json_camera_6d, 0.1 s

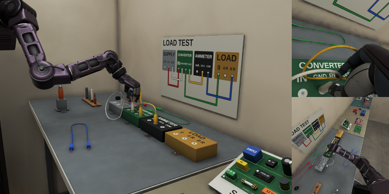R -56 13 1057, 0 96 28, 99 4 -16, 6, tips 12 26 104, 13 53 105, 6 36 63, -8 34 56, -18 33 50. Base. Camera 337, 0 -98 -21
{"arm": {"position": [-0.056, 0.013, 1.057], "rotation": [0.169, -0.279, 0.945, 0.986, 0.044, -0.163], "gripper": 0.006, "thumb": [0.012, 0.026, 0.104], "index": [0.013, 0.053, 0.105], "middle": [0.006, 0.036, 0.063], "ring": [-0.008, 0.034, 0.056], "little": [-0.018, 0.033, 0.050]}, "base": [0.000, 0.000, 0.000]}

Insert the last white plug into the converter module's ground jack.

{"arm": {"position": [-0.058, 0.013, 1.057], "rotation": [0.169, -0.279, 0.945, 0.986, 0.045, -0.163], "gripper": 0.005, "thumb": [0.012, 0.028, 0.104], "index": [0.013, 0.051, 0.105], "middle": [0.006, 0.036, 0.062], "ring": [-0.008, 0.034, 0.055], "little": [-0.018, 0.033, 0.050]}, "base": [0.000, 0.000, 0.000]}
